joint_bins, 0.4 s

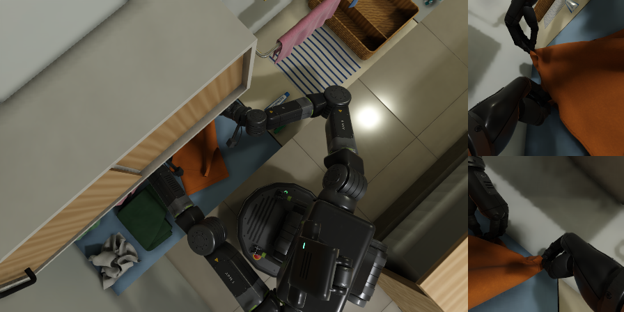R joints 36 59 -32 123 7 -65 63, 563 -316 77, 52 -9 -85, 84 -14 53, 0, tips 15 49 120, 18 59 126, 4 55 125, -13 50 122, -28 52 109. L joints 90 -21 -66 7 103 -63 -87, 637 -162 16, 19 -14 -97, 14 98 -11, 0, tips 16 -46 119, 20 -60 123, 5 -59 122, -13 -62 122, -28 -64 110. Torso joints 186. Base. Camera 339 -58 1179, 5 -11 -99, -90 -43 0

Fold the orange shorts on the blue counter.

128 128 128 128 128 128 128 0 128 128 128 128 128 128 128 128 128 128 128 128 128 128 128 128 128 129 128 127 128 128 0 127 138 133 128 123 130 128 127 129 128 131 128 128 130 128 128 128 128 128
